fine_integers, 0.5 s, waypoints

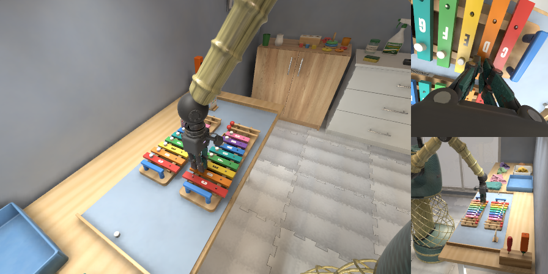R 683 -29 80, -1 0 -100, -13 99 0, 9. Base. Camera 371 293 581, 50 -58 -64, -78 -62 -5
68344,-2931,7994,2051,-31296,2,884,0,0,0

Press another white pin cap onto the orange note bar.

68275,-2946,6799,2049,-31307,17,0,2,1,0
